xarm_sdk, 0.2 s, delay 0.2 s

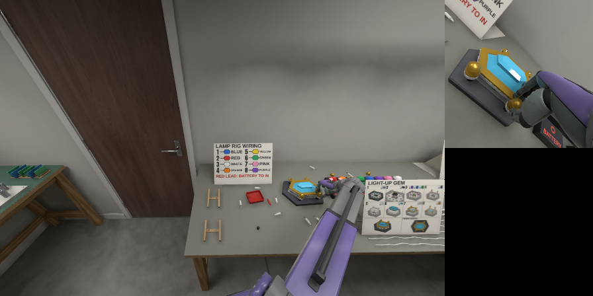R 496 -573 939, 0 -1 -100, 100 -5 0, 21, tips 15 29 122, 23 65 123, 6 64 123, -8 32 78, -18 32 70. Base. Camera 41 150 1704, 80 -17 -57, -21 -98 0
arm.set_servo_cartesian([496.4, -572.7, 938.6, 179.8, 0.3, 86.9])
arm.set_gripper_position(189)
arm.move_thumb(14.5, 28.7, 122.3)
arm.move_index(23.5, 64.6, 123.1)
arm.move_middle(6.4, 64.2, 123.4)
arm.move_ring(-8.3, 31.7, 78.2)
arm.move_little(-17.9, 32.3, 70.5)
base.move(0.0, 0.0, 0.0)

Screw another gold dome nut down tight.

arm.set_servo_cartesian([496.3, -572.8, 938.6, 180.0, 0.2, 58.3])
arm.set_gripper_position(30)
arm.move_thumb(16.3, 44.4, 117.1)
arm.move_index(22.6, 58.2, 121.5)
arm.move_middle(5.6, 57.0, 120.3)
arm.move_ring(-8.3, 30.7, 74.7)
arm.move_little(-16.9, 31.3, 66.5)
base.move(0.1, 0.1, 0.0)
